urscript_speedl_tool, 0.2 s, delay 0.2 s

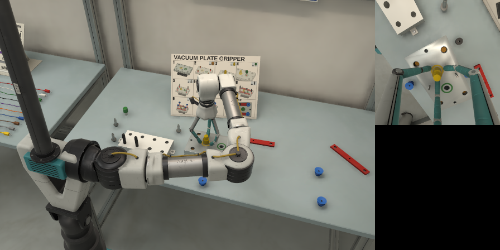R 54 1141 1124, 0 100 0, 97 0 25, 38, tips 0 -25 199, 22 12 200, -23 13 200. Base. Camera 1246, -2 68 73, 100 2 0

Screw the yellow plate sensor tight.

speedl(in_tool([0.000, 0.000, 0.000, -0.01, 0.00, -1.88]), a=5)
rq_move(210)
set_thumb([0.000, 0.023, 0.000])
set_index([-0.025, -0.012, 0.000])
set_middle([0.022, -0.011, 0.000])
set_base([0.000, 0.000, 0.00])
